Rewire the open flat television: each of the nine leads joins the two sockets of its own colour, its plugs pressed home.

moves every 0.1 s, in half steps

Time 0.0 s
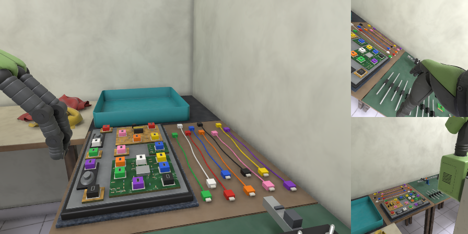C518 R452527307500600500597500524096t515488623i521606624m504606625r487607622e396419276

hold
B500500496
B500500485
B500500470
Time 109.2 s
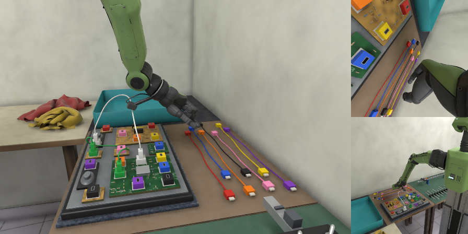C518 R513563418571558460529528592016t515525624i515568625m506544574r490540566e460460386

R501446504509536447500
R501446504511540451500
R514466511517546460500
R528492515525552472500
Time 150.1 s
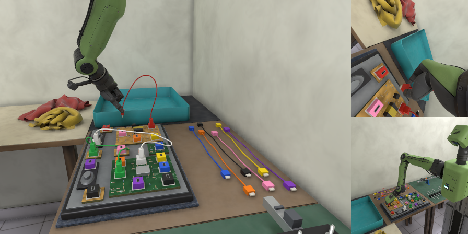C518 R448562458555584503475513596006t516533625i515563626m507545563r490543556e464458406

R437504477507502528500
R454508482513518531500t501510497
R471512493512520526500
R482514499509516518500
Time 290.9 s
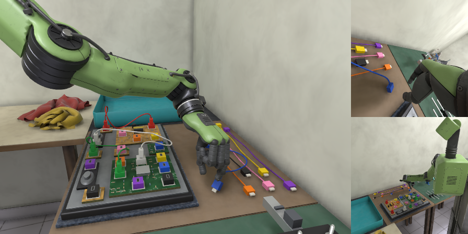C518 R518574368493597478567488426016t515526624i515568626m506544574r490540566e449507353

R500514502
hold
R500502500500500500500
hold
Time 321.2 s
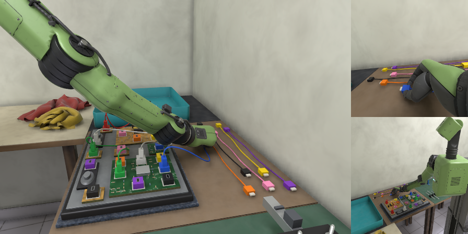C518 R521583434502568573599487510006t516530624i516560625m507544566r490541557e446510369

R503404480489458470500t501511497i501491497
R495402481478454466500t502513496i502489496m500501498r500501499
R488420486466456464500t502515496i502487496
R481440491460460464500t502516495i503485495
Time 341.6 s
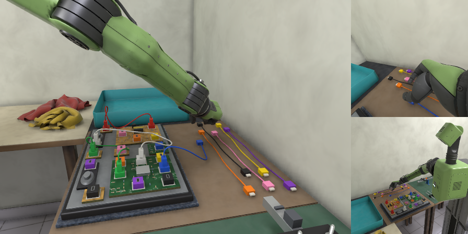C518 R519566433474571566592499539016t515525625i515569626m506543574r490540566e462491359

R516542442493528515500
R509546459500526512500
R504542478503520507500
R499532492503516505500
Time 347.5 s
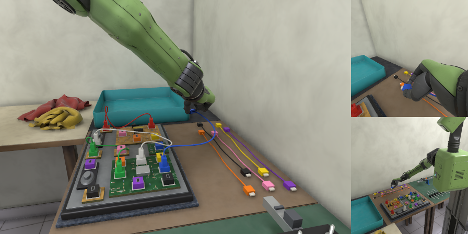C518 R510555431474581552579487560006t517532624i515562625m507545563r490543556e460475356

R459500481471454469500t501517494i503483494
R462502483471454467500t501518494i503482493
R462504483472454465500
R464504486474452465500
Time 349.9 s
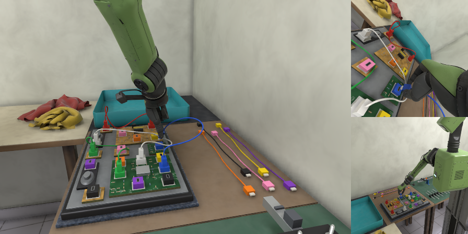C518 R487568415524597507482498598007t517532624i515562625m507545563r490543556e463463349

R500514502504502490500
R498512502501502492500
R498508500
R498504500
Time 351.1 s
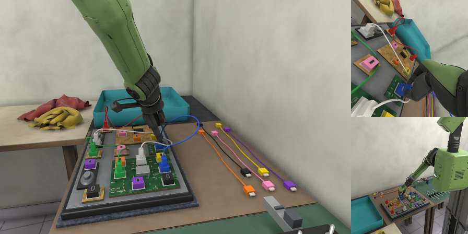C518 R486571415529595508482497598006t516532624i515562625m507545563r490543556e460468346

R490502498
R489504496500500502500
R490504496
R494502499t501519494
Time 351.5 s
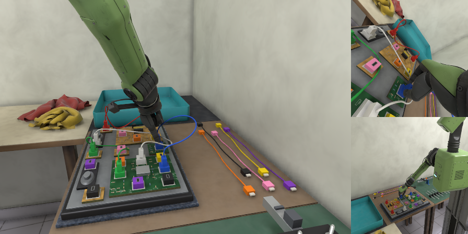C518 R484571415529596508482497598006t516532624i515562625m507545563r490543556e460469345

R498500500
R502500498
hold
R502500500
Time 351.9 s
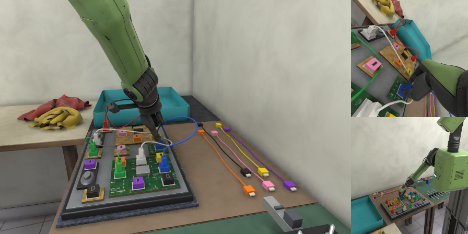C518 R484571415528596508482497598006t514533624i515562625m507545563r490543556e460469346

R502500500
hold
hold
hold
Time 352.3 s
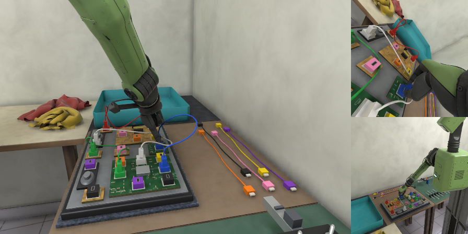C518 R484571415529596508482497598006t515533624i515562625m507545563r490543556e460469346

hold
hold
hold
hold
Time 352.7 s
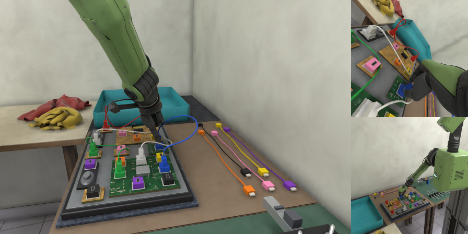C518 R484571415529596508482497598006t515533624i515562625m507545563r490543556e460469346

hold
Rt502516495i503484495
Rt502511497i502489497
Rt501509498i501491498
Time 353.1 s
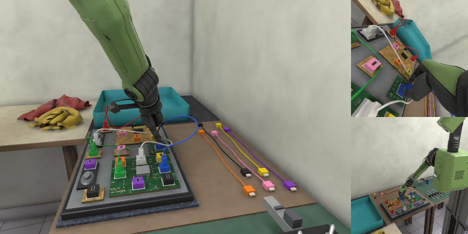C518 R484571415529596508482497598006t514533624i516562625m507545563r490543556e460469346

hold
hold
Ri502490497
hold
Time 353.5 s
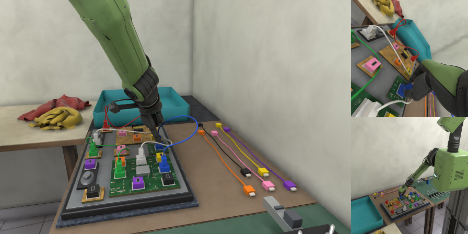C518 R484571415529596508482497598006t514532625i515563626m507545563r490543556e460469346

hold
hold
hold
hold
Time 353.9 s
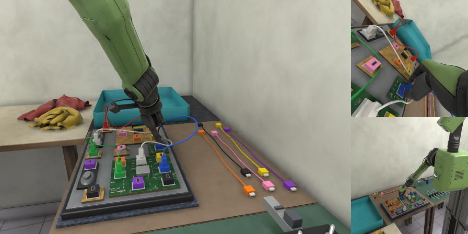C518 R484571415529596508482497598006t514532625i516562626m507545563r490543556e460469346

hold
hold
hold
hold
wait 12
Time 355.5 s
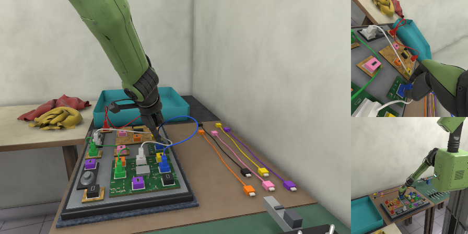C518 R484571415529596508482497598006t514532625i516562626m507545563r490543556e460469346

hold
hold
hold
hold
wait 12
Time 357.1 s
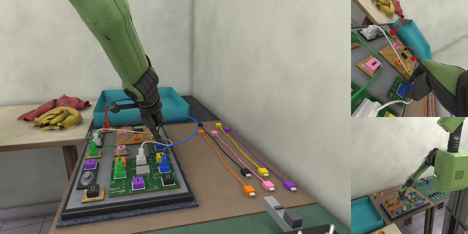C518 R484571415528596508482497598007t514532625i516562626m507545563r490543556e460469346

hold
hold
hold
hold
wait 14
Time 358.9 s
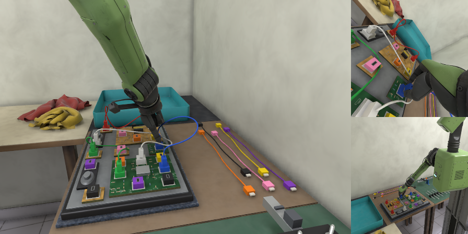C518 R484571415528596508482497598007t514532625i516562626m507545563r490543556e460469346

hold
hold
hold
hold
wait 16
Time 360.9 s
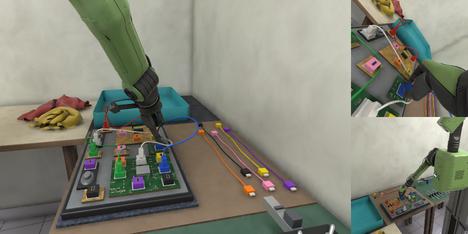C518 R484571415528596508482497598007t514532625i516562626m507545563r490543556e460469346

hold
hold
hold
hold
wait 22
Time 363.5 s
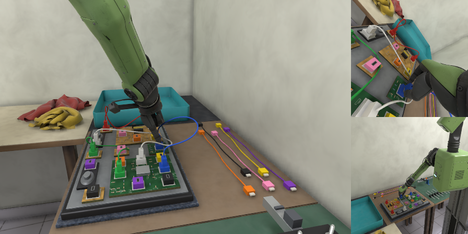C518 R484571415528596508482497598007t514532625i516562626m507545563r490543556e460469346

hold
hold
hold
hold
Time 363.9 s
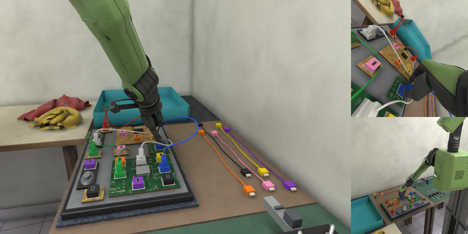C518 R484571415528596508482497598007t514532625i516562626m507545563r490543556e460469346

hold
Rt502516495i502486495r500500501
Rt502518494i502484494
R500500502504496501500
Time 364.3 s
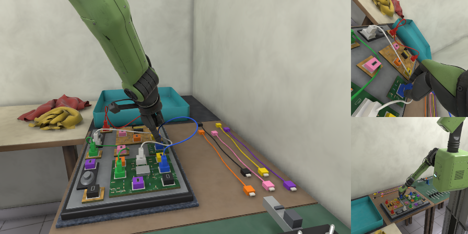C518 R484571415528596508482497598006t514532625i516562625m507545563r490543556e460469346

R500500502510490504500i502484495
R499500504507496505500r500500499
R499500504499510504500
R502500498497514508500
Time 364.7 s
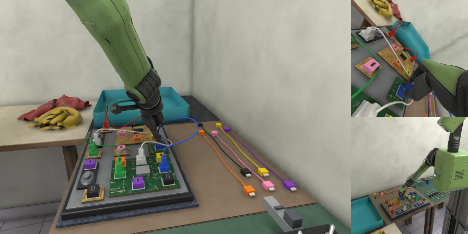C518 R484571415526596511484493598006t514532625i515562626m507545563r490543556e459470345

R506502491502510513500t503519494i503482494
R506504487506502509500t503517494i503483494
R504504490508490501500t503519494i503482494
R498502498502484490500t503522492i504478492
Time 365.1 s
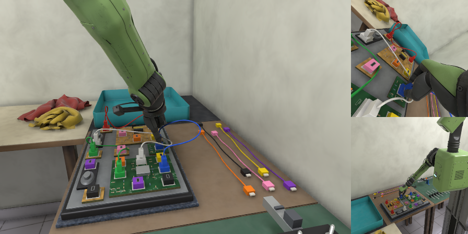C518 R485572414521597515483489598006t514533624i515562626m507545563r490543555e458471345

R493502505495486481500t503525490i504475490
R495502507495500491500t504528489i505472488
R502500502502518514500t505531487i504469486
R505502497502516514500t506534484i504467483
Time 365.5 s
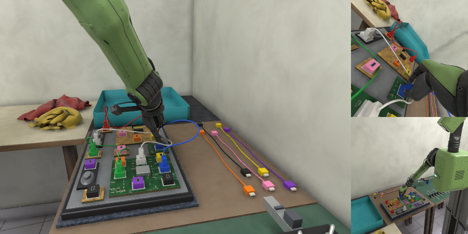C518 R484572414523596513484491598005t513533624i516562626m507545563r490543555e458471345

R501506492495496493500
R499506492494490487500
R501504496501496496500
R503504496504502503500
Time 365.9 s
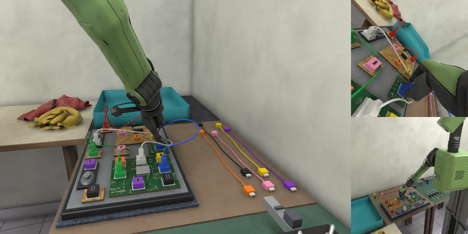C518 R484572414525596513481491598005t513534624i515562625m507545563r490543555e458471345

hold
hold
Rt506535483i507465482
Rt506536483i507464482
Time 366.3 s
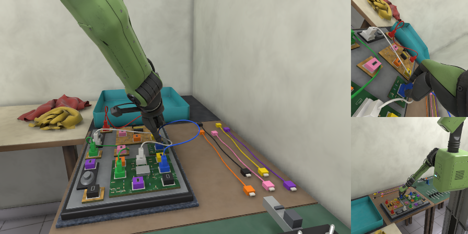C518 R484572414524596513482491598004t513534624i515562625m507545563r490543555e458471345

R503506492498498498500t507536482i507464481
R504508490
R503506496501510506500
R504506501503522517500
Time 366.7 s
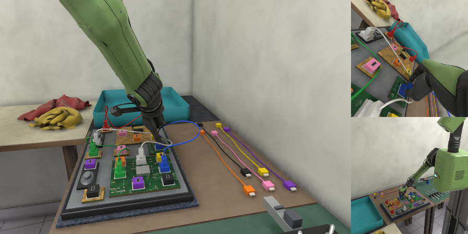C518 R484572414522597513486490599004t512534624i516562626m507545563r490543555e458471345

R502508500499516508500
R501510496495502493500
R502510490499494494500
R505512485504494501500
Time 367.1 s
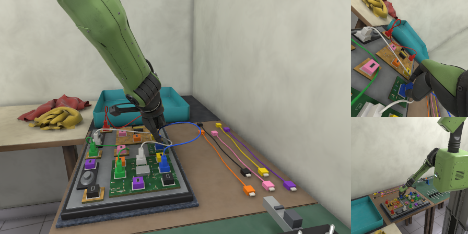C518 R484573414522597513488490599004t511535623i516563626m507545563r490543555e458472345

hold
R504512490498498498500
hold
R503510492498500498500
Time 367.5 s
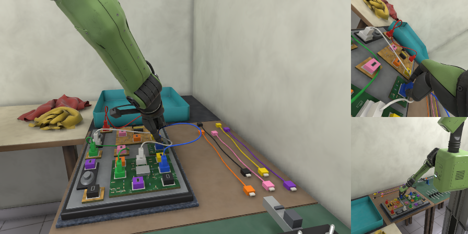C518 R484573414523596514486489598003t511536623i516564626m507545563r490543555e457473345

hold
hold
R503506494498500502500
R500502498499502504500
R504500499503510517500
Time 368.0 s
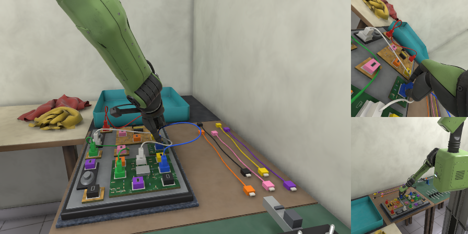C518 R484573414522597514487489598003t511536623i516563626m507545563r490543555e457472345

R507498497510518526500
R504498499508514522500
R500498498503506509500
R500500500
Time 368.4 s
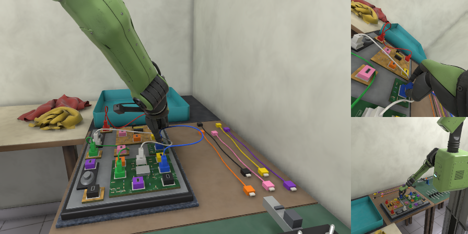C518 R485572414510598517497484599004t511535623i516563626m507545563r490543555e457473345

hold
R498504500
R498504500500500498500
R500504500
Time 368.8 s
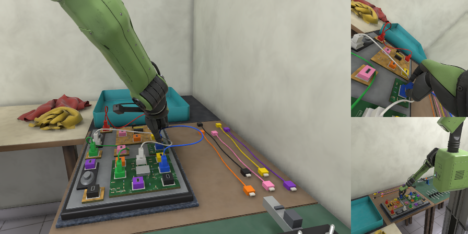C518 R485572414511598517497484599003t511536623i516563626m507545563r490543555e457473345

R500506498
hold
hold
hold
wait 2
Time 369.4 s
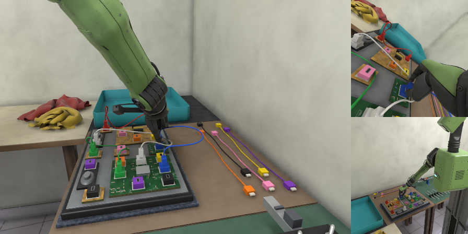C518 R485572414511598517497483599003t511536623i516563626m507545563r490543555e457473345

R500504500500498498500
R498502502499492494500
R495502503499490492500
R498502498499502504500
